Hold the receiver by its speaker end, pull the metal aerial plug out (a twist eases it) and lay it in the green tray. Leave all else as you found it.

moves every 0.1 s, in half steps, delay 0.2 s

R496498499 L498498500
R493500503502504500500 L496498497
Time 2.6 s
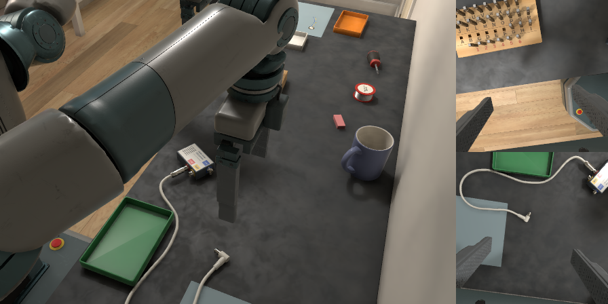C544 R511622354500600500536500593128e452568294 L489636473500600500464500407128e427565532

R486502507504510501500 L497498493500502500500
R475506513508522502500 L497498485500504500500
R465512522512532500494 L495498475500506500500
R458516528516540501500 L495500464502508500500
R453518534518544502491 L495500454502510500494
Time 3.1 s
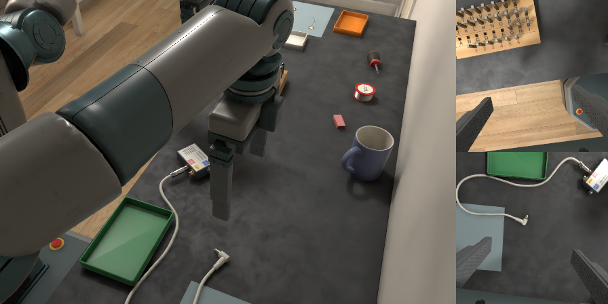C544 R509623356499600502543498590128e452569293 L489636472500600500463500407128e428565532

R450518535520546504500 L494500448502512502500
R450520535520548504494 L494500440502514502494
R450520535520548504500 L494502438502514502500
R450520535520548504493 L493502433500516502495
R452520535520548504500e484502466 L493504433500516502500
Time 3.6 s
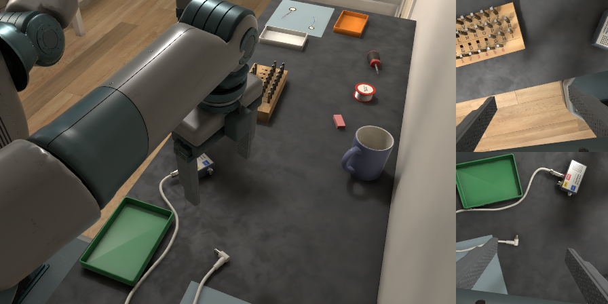C544 R499627363501599515570488570109e449570284 L488636461498600502455501411116e436559526

R452520535520548504493 L493504433500516502496
R454520536520548504500 L493506433500514502500
R454520536520548504494 L493506433500514502495
R457522534520546504500 L493508433500516502500
R457522534518546502493 L492508435502516502494
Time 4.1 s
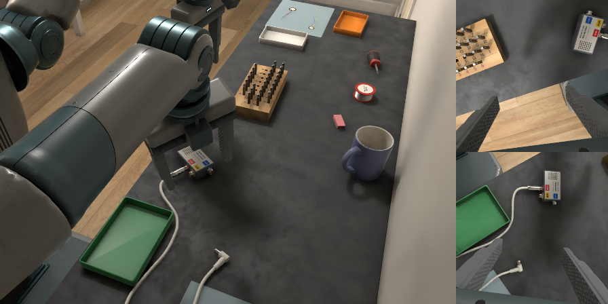C544 R491631370506597525588483544089e446570279 L487638450497600503447501415102e443552519

R457522534518546502500 L492510435502516502500
R456522536520548502493 L492512435500516502495
R459524535520548504500 L492514435500516502500
R459526535520548504494e490482498 L492514435500516502495
R461526535520548504500 L492516435500514502500
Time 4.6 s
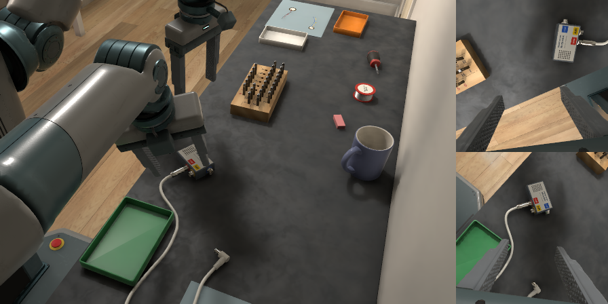C544 R483636377515593534598481511075e444569275 L486640437496600505438501422091e452544506

R462526535520548504493 L492520437502514502495e553490439
R462528535520548504500 L492524439502516502500e559508448
R464530536520546504493 L493528442500516502496e566524456
R468530537520546502500 L494532448500514502500e566534464
R470532537518548502494 L493534454500514502500e565540470
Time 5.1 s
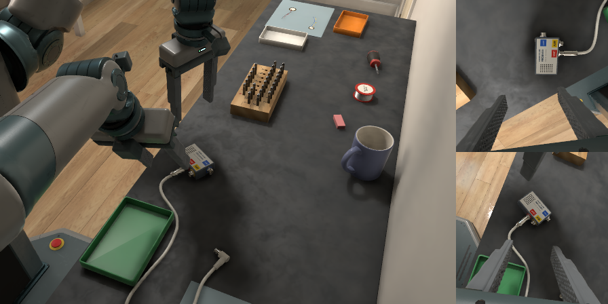C544 R476642384525589539596484476055e442565276 L485644425495600507430501429077e461540494

R473536535518548502500 L493536462500512502500e557538470
R477538536520548504497 L492536468500512502500e547528470
R483540533520548504500 L494534476500510500500e538524475
R490542533520548502500 L493532482500510500500e534526482
R499540528518544502500 L494528491500508500500e530530492
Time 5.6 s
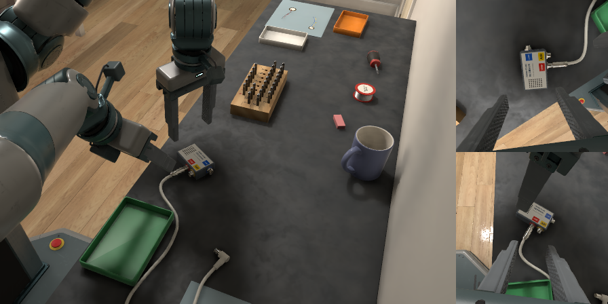C544 R472649391537584540583490445046e446564283 L484651417494600508424500435077e473546487

R503536525516540501500 L495524495e527532499
R506528520512532500500 L496518499500504500500e520528502
R506522513510524500500 L496512499
R505514507506516501500 L496506499500502500500
hold
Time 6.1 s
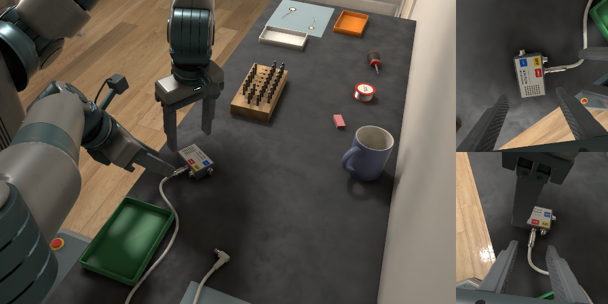C544 R472657396546581537565498424046e454574292 L484657415494599508421500439077e479551485

L498500498
hold
hold
hold
hold
hold
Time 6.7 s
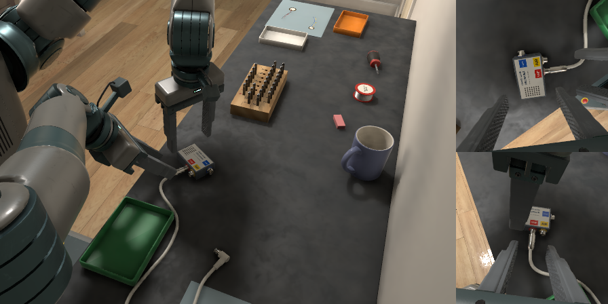C544 R473658397548580536560500420046e456577294 L484657415494599508421500439077e479553485

R496496499 L496496499
L494496499
R496496497
R496498497
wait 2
R502506502 L498512500500500500497
R507516507500500498488 L498528502
R514528513 L495544503500500500490
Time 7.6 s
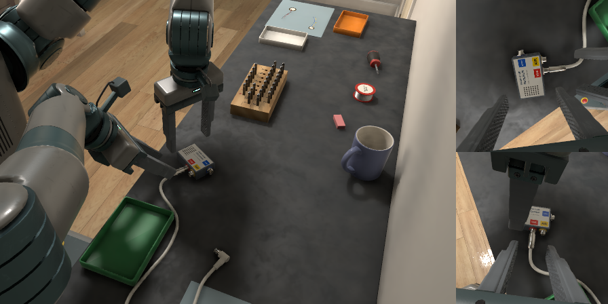C544 R472658397548580536560500420046e456577294 L483657415494599508421500439077e479552485

R517536516500500500480 L495554505500500500490
R521538516 L495552503
R519536516 L495546503
R516530513 L496532501
R512522511 L496520501500500500492
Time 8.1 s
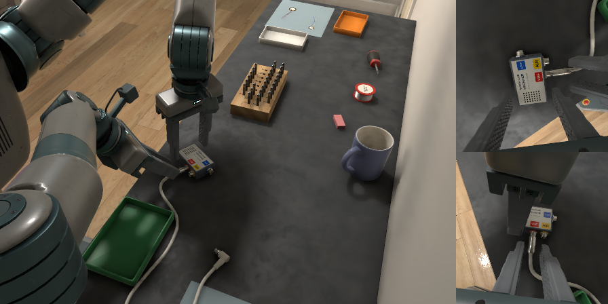C544 R475664399548580536560500420026e458582296 L483666416493599508421500439064e482556483

R507514507
R504508503e502504500
hold
hold
hold
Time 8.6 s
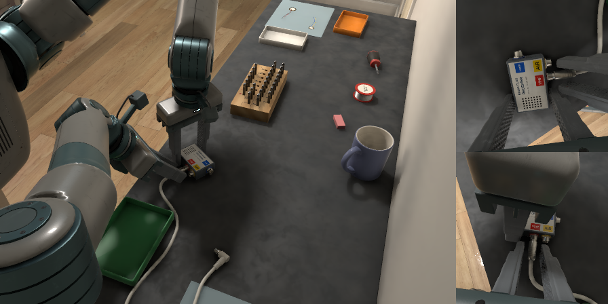C544 R478668402548580536561500420026e460587298 L483670416493599508421500439056e484557482

R498498500500500500474 L498498500500500498480
hold
hold
hold
hold
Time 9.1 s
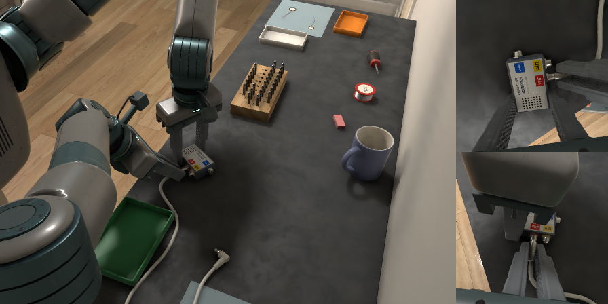C544 R478669402548580536561500420012e460586299 L483670416494599508421500439049e484557482

hold
R498498500507500504500
R496498499515500509500
R494498497522500514500 L502498502
R494498497523500517500 L504498503
R493498495513500509500 L505498505
R489498492498502500500 L507498507
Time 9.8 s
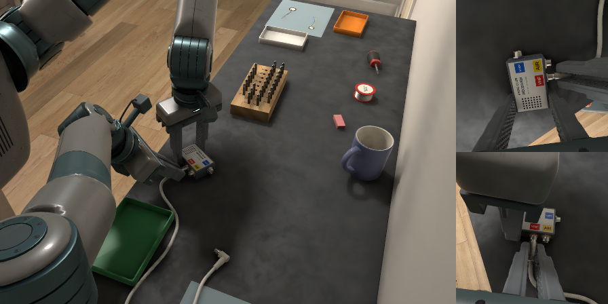C544 R478669402544580541561507421011e459589294 L483670416494599508421500439049e484557482

R487498491485502491500e506474532 L510498510
R484498489480500488500e508462542 L514498513e502510511
R484498489482500488500 L514498513502498498500
R486498489485500491500 L512498511
hold
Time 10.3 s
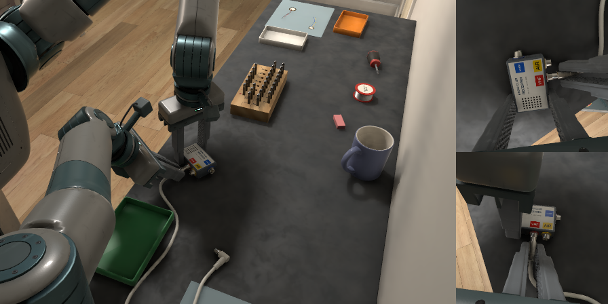C544 R478669401545579542560508421011e459590293 L484670417493599508420499440049e484558484

hold
R496498497
hold
hold
hold
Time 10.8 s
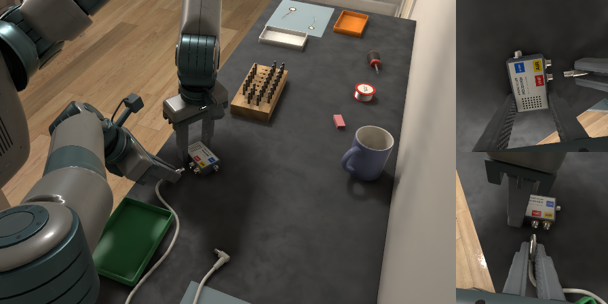C544 R476669400548580536560500420011e460587297 L486670419494599508420500440049e484559485

R498488500 L498498500500500500520
R498474500 L498496500
R500448498e485454493 L498482498
R502428498500498500500 L501462496
R505414497496490501500 L504428493
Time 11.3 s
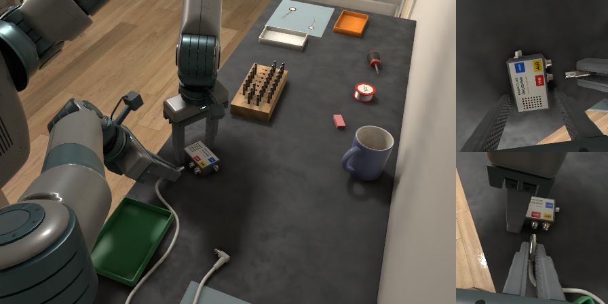C544 R476667400548580536560500420011e459586297 L486670419493599508420500440069e484559486

R507408497493478503500 L507400493
R509410496491466504500e458420467 L516382499
R511414496489458504500 L531380510
R515416495489454506500 L553406531e468494541
R517420495487452506500 L570438548
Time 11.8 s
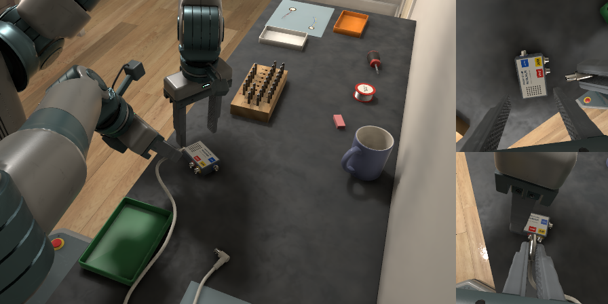C544 R478650399542582538570498428011e454572293 L488654418494599508420500440069e478553488

R522422492487452506500 L567470552
R524424491487452506500 L553486543
R525426485489450506500 L531494527
R526428481489450506500
R527432475489450506500
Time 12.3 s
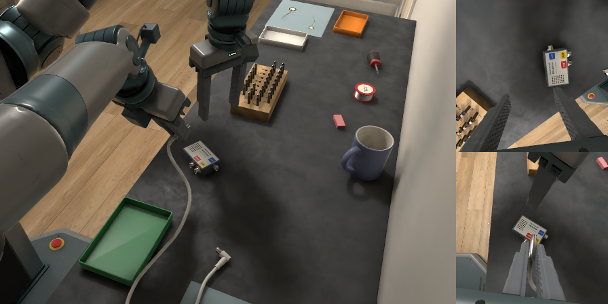C544 R483634398524588541590496457011e448564287 L500644427493599508420499440069e473555497

R530436469487450506500
R530442461487450506500
R526452450487450506500
R512472437487452504500
R494494427487454504500
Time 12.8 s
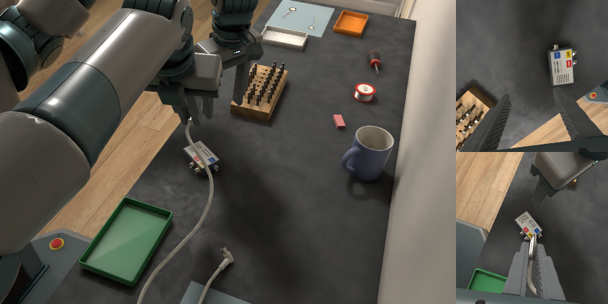C544 R489623392508592539599497487011e450568288 L501644427493599508420500440069e473555497

R469526419489464502500
R448552414491476502500
R433574417
R423590424498494502500e468546412
R419600433
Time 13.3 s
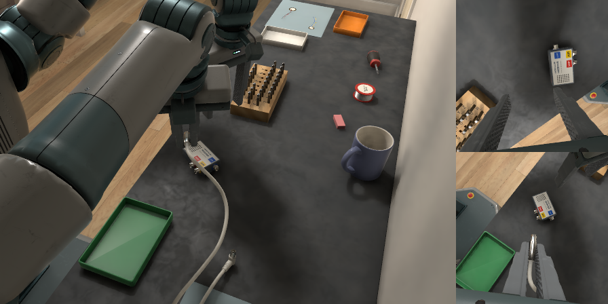C544 R486625377497594533599499513011e450573282 L501644427493599508420500440069e473555497

R420606439
R421610448
R426612453
R434608463
R442600472e483554460
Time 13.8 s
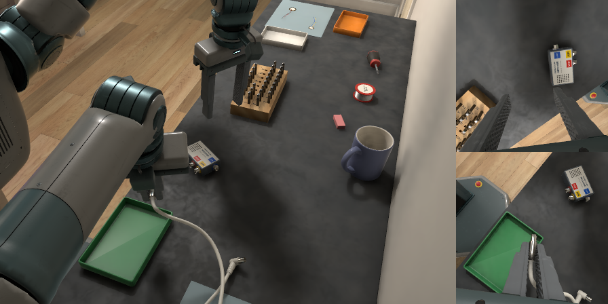C544 R471646365496595532599500514011e443583265 L501644427494599508420500440069e473555497

R454586483
R465572489
R474554495
R482538498
R488522500
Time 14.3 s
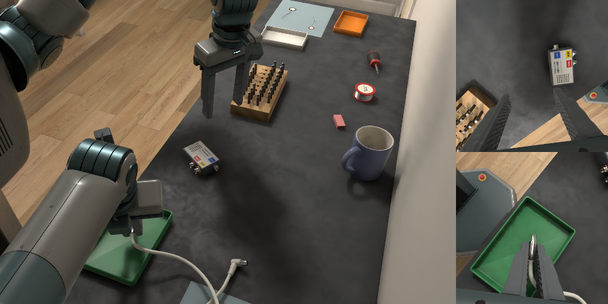C544 R461665360495595532599500514011e440593258 L501644427494599508420500440069e473555497

hold
hold
hold
hold
R498500500500500500540
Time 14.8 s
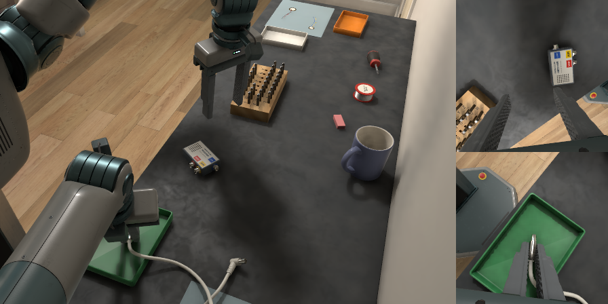C544 R460668360495594532599500514011e440597257 L501644427494599508420500440069e473555497

R498500500500500500540
R498500500500500500540
R498498500500500500516
hold
hold
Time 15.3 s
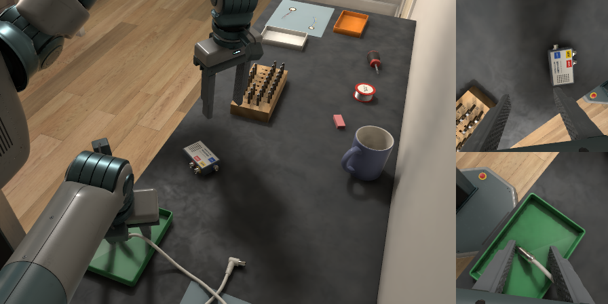C544 R460669361495594532599500514060e440597257 L501644427494599508420500440069e473555497

R498496500
R498488510
R500474522
R500448543
R499424559
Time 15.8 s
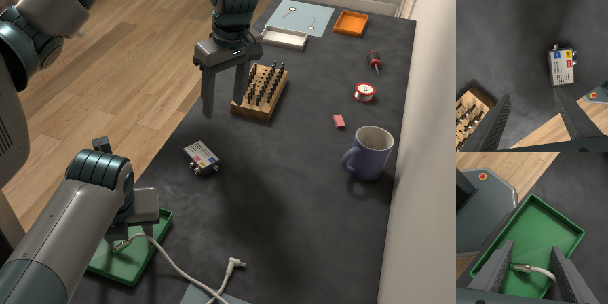C544 R460668361495594532599500514061e441596258 L501644427494599508420500440069e473555497

R498406563
R497400556e518430552
R497412538
R496432522
R498458510
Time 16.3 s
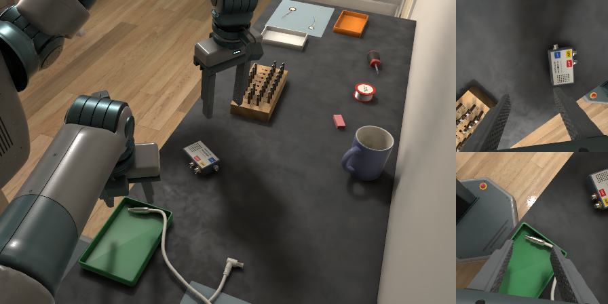C544 R460652372495595532599500514061e445587267 L501644427493599508420500440069e473555497

hold
hold
hold
hold
R496498499
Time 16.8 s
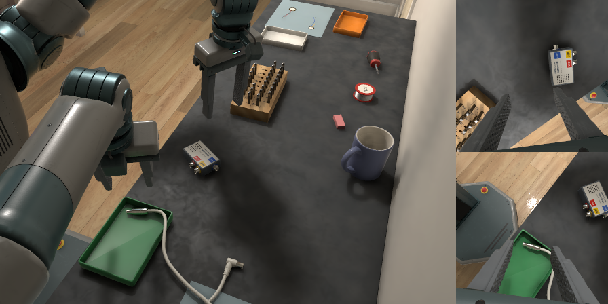C544 R460646374495595532599500514061e445581269 L501644427494599508420500440069e473555497

hold
hold
hold
hold
hold
hold
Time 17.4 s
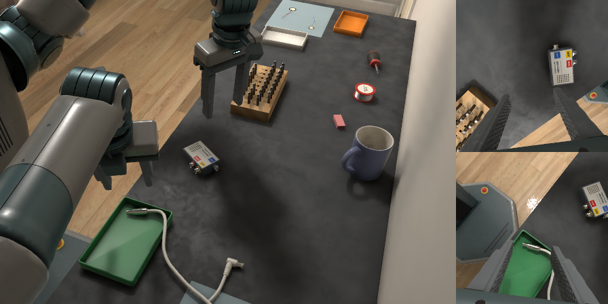C544 R460646374495594532599500514061e445581269 L501644427494599508420500440069e473555497

hold
hold
hold
hold
hold
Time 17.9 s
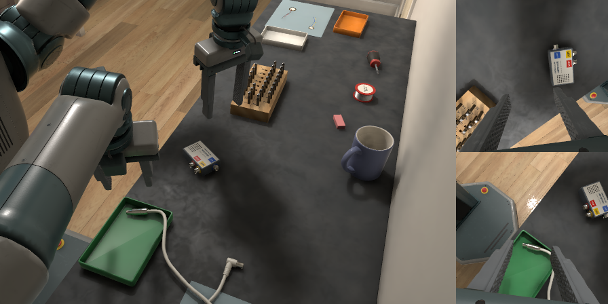C544 R460646374495594532599500514061e445581269 L501644427494599508420500440069e473555497

hold
hold
hold
hold
hold
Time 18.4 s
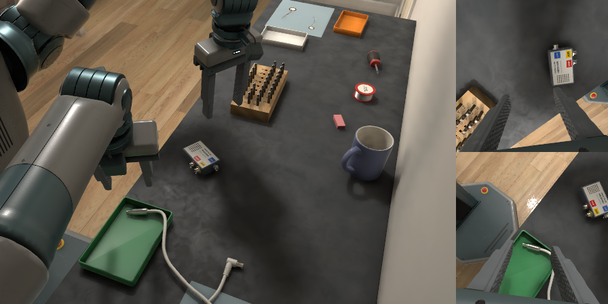C544 R460646374495594532599500514061e445581269 L501644427494599508420500440069e473555497

hold
hold
hold
hold
hold
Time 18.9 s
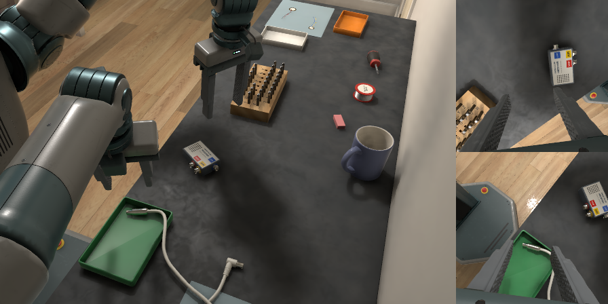C544 R460646374495594532599500514061e445581269 L501644427494599508420500440069e473555497

done
